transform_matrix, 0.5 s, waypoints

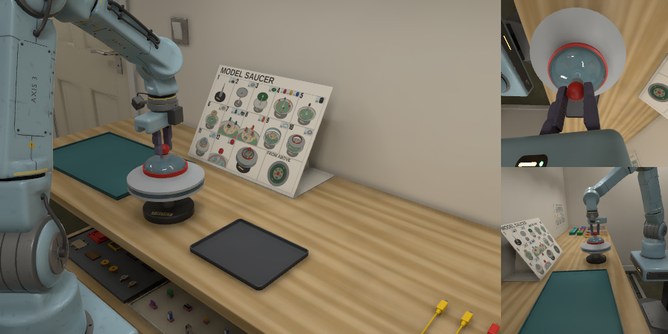R 455 142 170, 0 0 -100, 97 26 0, 24. Base. Camera -133 -666 552, 67 62 -41, 68 -74 0
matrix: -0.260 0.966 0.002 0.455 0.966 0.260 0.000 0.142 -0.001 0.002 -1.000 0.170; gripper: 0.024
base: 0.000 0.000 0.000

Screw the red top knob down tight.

matrix: 0.733 0.681 0.001 0.452 0.681 -0.733 -0.002 0.130 -0.001 0.002 -1.000 0.167; gripper: 0.000
